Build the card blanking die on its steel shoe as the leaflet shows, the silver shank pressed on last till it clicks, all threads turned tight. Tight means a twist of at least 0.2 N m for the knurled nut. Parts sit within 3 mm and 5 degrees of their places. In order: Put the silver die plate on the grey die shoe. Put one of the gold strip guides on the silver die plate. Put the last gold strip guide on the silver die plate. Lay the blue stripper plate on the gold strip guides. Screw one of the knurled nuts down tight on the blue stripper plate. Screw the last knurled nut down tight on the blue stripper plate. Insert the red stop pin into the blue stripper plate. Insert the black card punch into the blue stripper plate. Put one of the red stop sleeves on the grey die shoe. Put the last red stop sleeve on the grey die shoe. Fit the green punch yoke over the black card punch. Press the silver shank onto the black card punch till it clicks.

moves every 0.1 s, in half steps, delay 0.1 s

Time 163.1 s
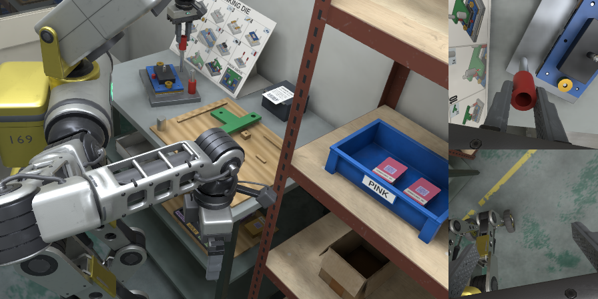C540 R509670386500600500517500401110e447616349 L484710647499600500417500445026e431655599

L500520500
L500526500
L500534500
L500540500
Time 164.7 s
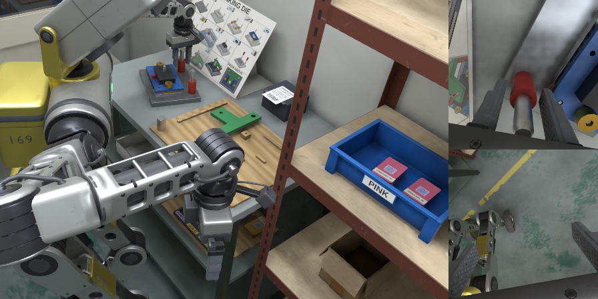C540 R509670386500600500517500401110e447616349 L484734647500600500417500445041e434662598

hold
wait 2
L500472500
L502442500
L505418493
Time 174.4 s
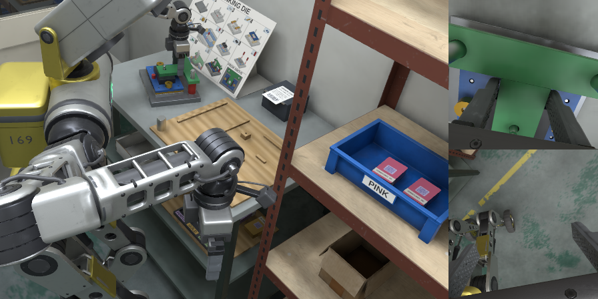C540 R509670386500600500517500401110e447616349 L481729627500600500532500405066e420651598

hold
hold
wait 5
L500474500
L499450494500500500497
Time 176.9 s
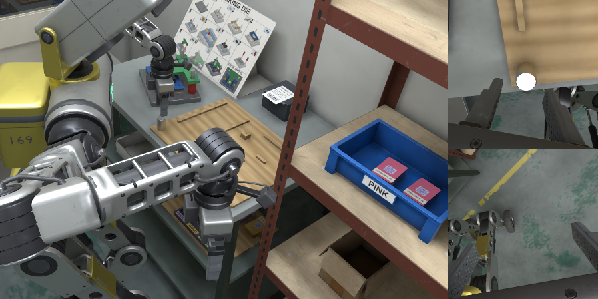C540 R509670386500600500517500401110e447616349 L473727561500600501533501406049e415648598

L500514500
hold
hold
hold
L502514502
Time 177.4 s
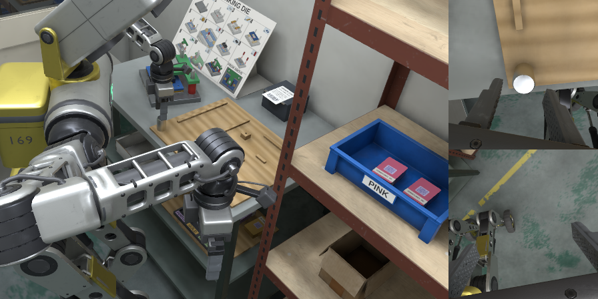C540 R509670386500600500517500401110e447616349 L473729561500600501533501406049e416649598

L502526502
L502530500
L500526500
L500524500
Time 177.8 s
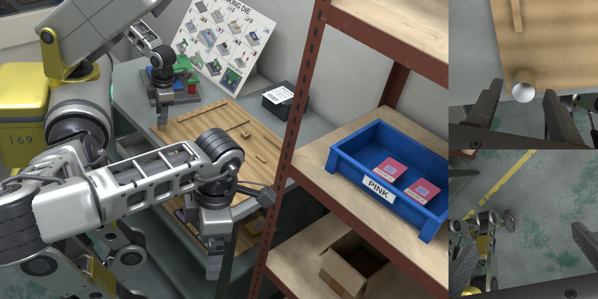C540 R509670386500600500517500401110e447617349 L473734561499600501533501406049e418651598

L500522500
L500514500
L500504500
hold
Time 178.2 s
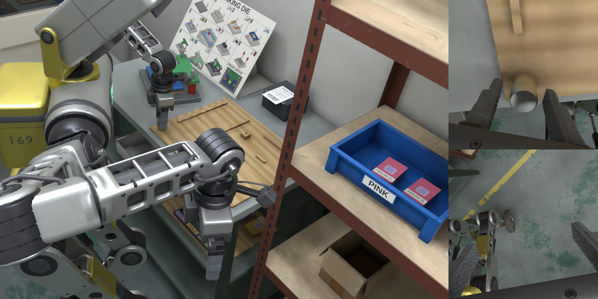C540 R509670386500600500517500401110e447617349 L473738561499600501533501406049e420652598

hold
L500500500500500500460
L500500500500500500460
L500500500500500500463
hold
L500486500
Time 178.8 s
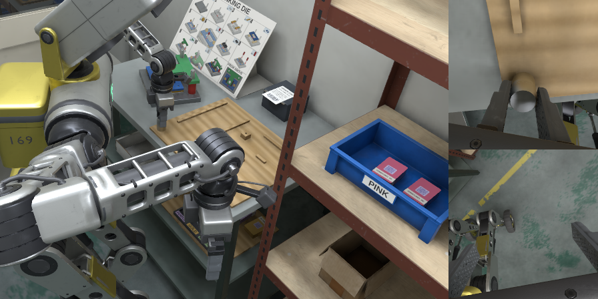C540 R509670386500600500517500401110e447617349 L473738561500600501533501406029e420652598

L500462502
L501434508
L499410518
L498404537
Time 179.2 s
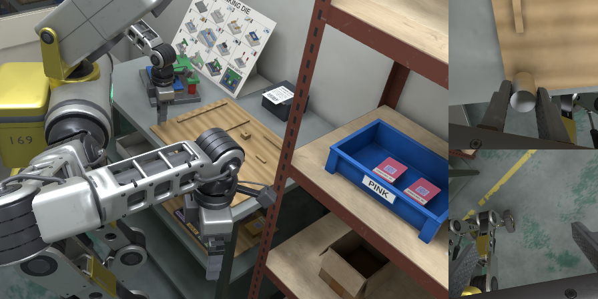C540 R509670386500600500517500401110e447617349 L473730562500600501533501406029e417649598

L496416561e444468483
L495436582e446478481
L496458596
L495476602
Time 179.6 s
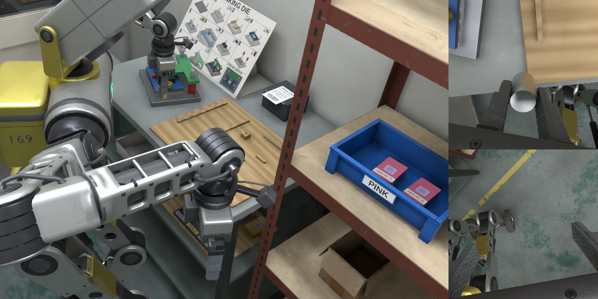C540 R509670386500600500517500401110e447616349 L473712575500600500533500406029e405642594

L494484609
L494490609
L493490607
L495492602502502500500
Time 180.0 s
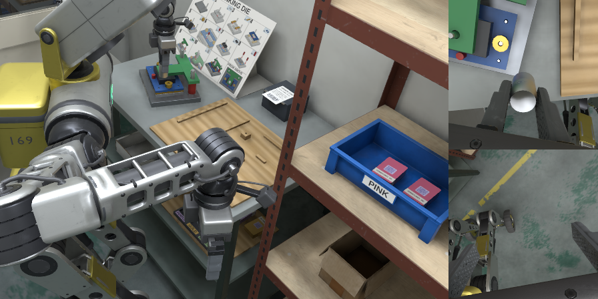C540 R509670386500600500517500401110e447617349 L471708598500600500533500406029e401639592

L496496596
L495504582
L496514563
L498520539
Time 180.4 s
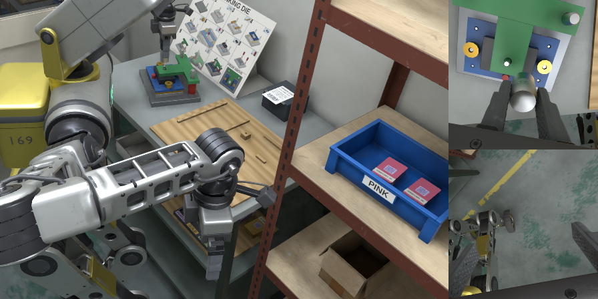C540 R509670386500600500517500401110e447617349 L470708618500600500532500405029e403640593

L501524516
L500518502
L500508500
hold
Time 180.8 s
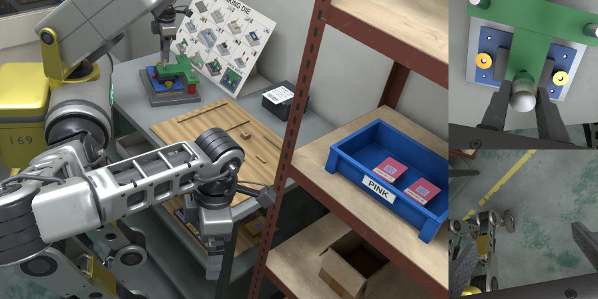C540 R509670386500600500517500401110e447617349 L470712624500600501532501405029e406642594

hold
hold
Re502490498 L502508498e507490503
L502516500
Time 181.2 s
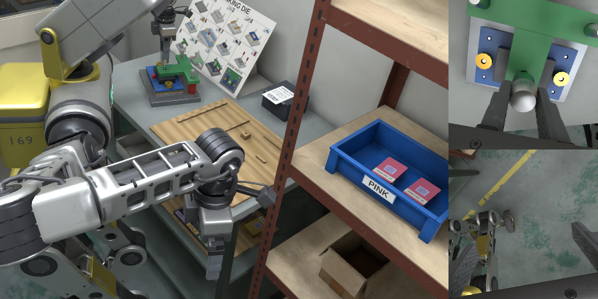C540 R509670386500600500517500401110e447617349 L470713624500600501532501405029e406642594

L500518500
L500516500
L500512500
L500512500
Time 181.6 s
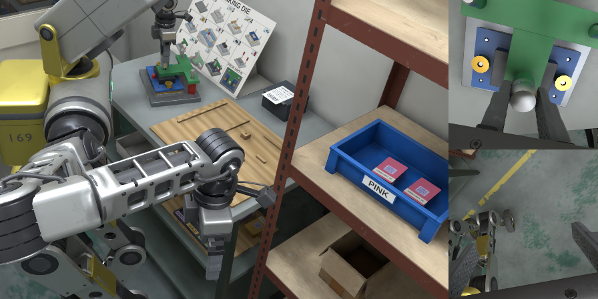C540 R509670386500600500517500401110e447615349 L470717624500600501532501405029e407641595

L500514500
L500516500
L500510500
hold
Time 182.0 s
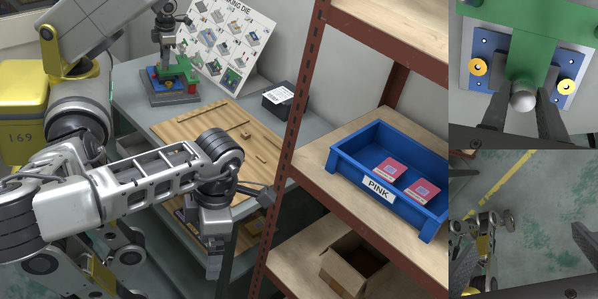C540 R509670386500600500517500401110e447615349 L470720624500600501532501405029e408641595

hold
L500506500
L500512500
L500516500
L500520500
L500526500
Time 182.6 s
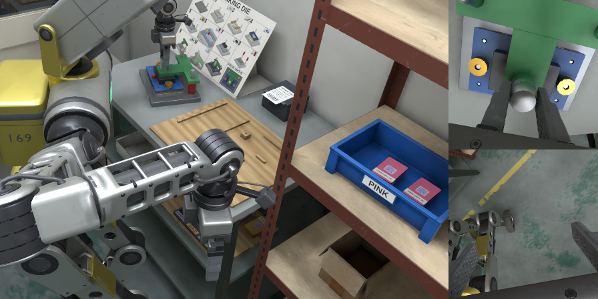C540 R509670386500600500517500401110e447615349 L470720624500600501532501405029e408641595

L500530500
L502532498
L500536498
L500536498
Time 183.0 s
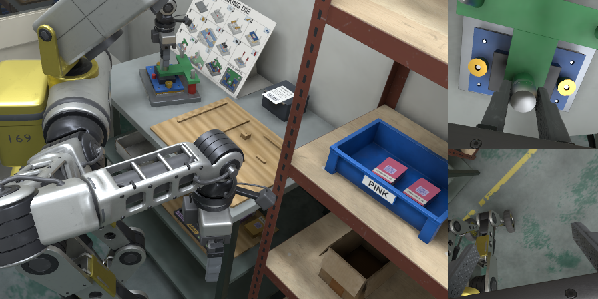C540 R508670386500600500517500401110e447615349 L470720624501600501532501405030e408641595

L500530498501500504500
L500528498
hold
L500526498
L500516498
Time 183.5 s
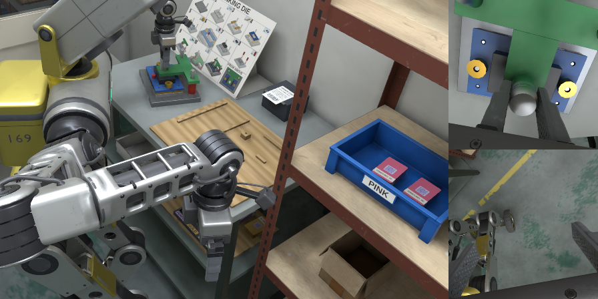C540 R509670386500600500517500401110e447615349 L470721624501600501533501405029e408642596

L500506498
L500498498
L500492498
hold
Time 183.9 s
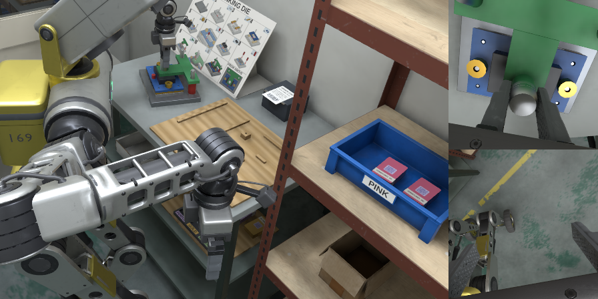C540 R509670386500600500517500401110e447616349 L470721624500600501533501405029e408641595

hold
hold
L500492498500500502513
hold
hold
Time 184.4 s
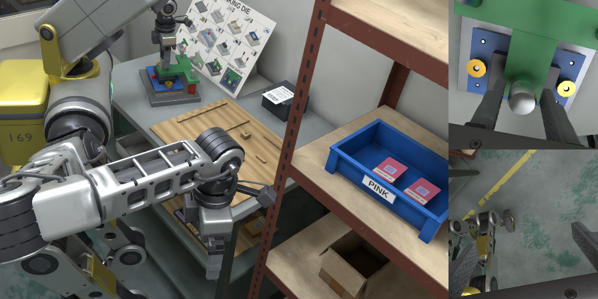C540 R509670386500600500517500401110e447615349 L470720623500600501533501406042e408641595

hold
hold
hold
L500476500
L500450500500500500503
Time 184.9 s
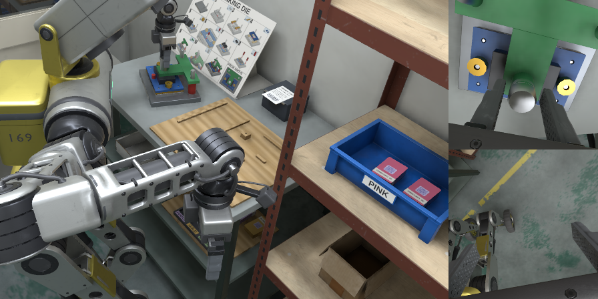C540 R509670386500600500517500401110e447615349 L470720623499600501533501405042e408641595

L497428492
L492420479500500500517
L483432456
L472454432500500500531
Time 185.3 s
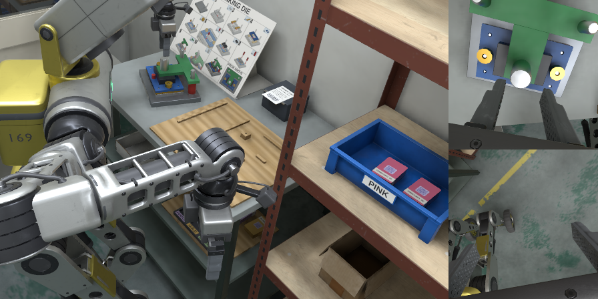C540 R509670386500600500517500401110e447615349 L469706622499600501533501406042e404638594

L468472420e449482472
L468484420498502500507e455484473
L475492435
L482496454
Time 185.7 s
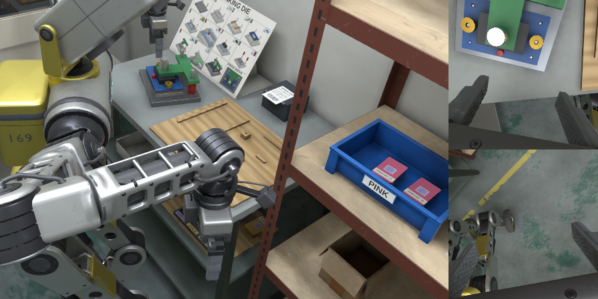C540 R509670386500600500517500401110e447615349 L462699604499600502532502405080e392632587

L490498477
L497500492
hold
hold
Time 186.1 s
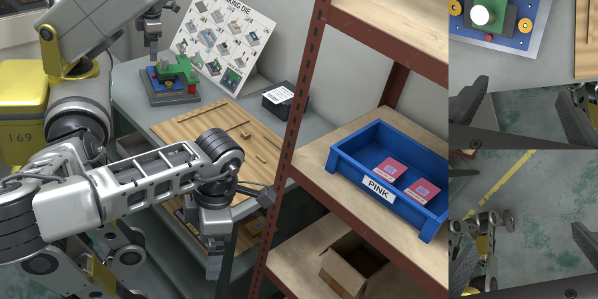C540 R509670386500600500517500401110e447615349 L460698600499600501532501405080e391631585

hold
hold
hold
hold
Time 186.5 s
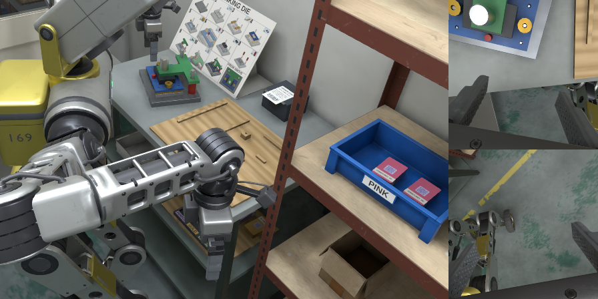C540 R509670386500600500517500401110e447615349 L460698599499600501532501405080e391632586

hold
hold
hold
hold
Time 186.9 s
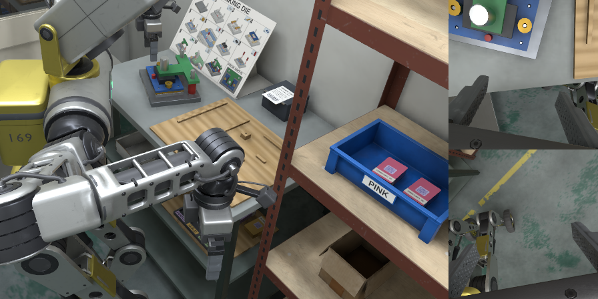C540 R509670386500600500517500401110e447615349 L460698599499600501532501405080e391632586

done
